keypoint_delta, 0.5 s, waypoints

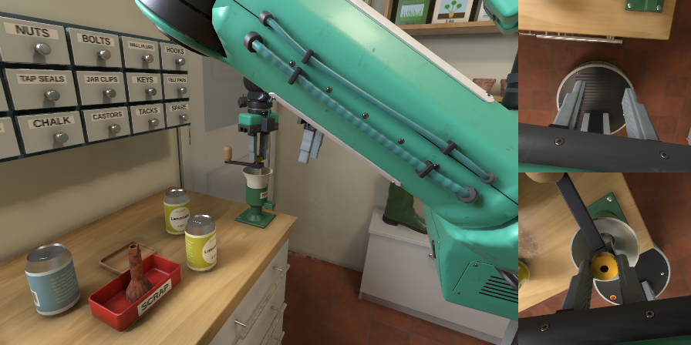R 2 212 757, -1 100 0, 72 1 69, 27. L 117 161 598, -14 99 8, 55 0 84, 42. Camera 412, 1 33 95, 100 -3 0

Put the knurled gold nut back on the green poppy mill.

R500503501516500539486500459 L500500500
